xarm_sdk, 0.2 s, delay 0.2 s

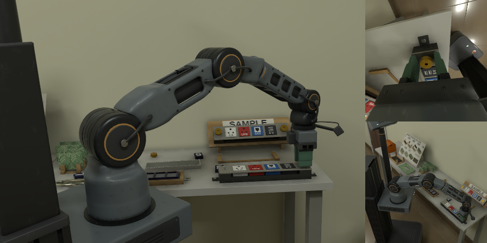R 655 -113 52, 0 0 -100, -71 -70 0, 35. Base. Camera -324 -649 458, 65 72 -24, 73 -68 -6
arm.set_servo_cartesian([655.1, -112.6, 52.1, 180.0, -0.3, -45.4])
arm.set_gripper_position(321)
base.move(0.0, 0.0, 0.0)

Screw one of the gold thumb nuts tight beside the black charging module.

arm.set_servo_cartesian([655.3, -112.4, 53.0, 180.1, -0.3, -44.5])
arm.set_gripper_position(4)
base.move(0.1, 0.0, 0.0)
